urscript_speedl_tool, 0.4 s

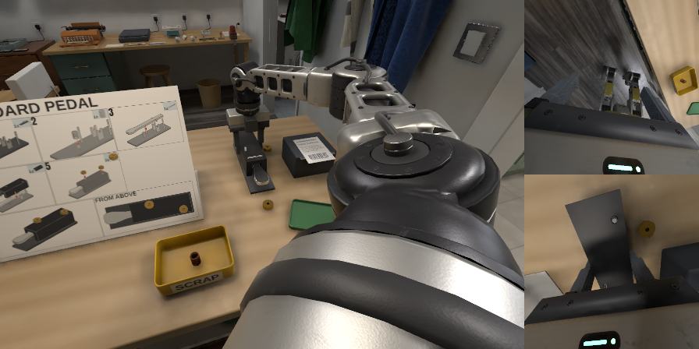R -39 405 610, 0 100 0, 96 0 28, 58. L -367 134 -73, 0 100 0, 48 0 87, 110. Base. Head -61 40. Camera 449, 0 64 77, 100 0 0

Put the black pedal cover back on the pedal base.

speedl(in_tool([0.000, 0.000, 0.000, 0.00, 0.00, 0.00]), a=5) # right
rq_move(89) # right
speedl(in_tool([0.000, 0.000, 0.000, 0.00, 0.00, 0.00]), a=5) # left
rq_move(0) # left
set_base([0.000, 0.000, 0.000])
set_head([0.00, 0.00])
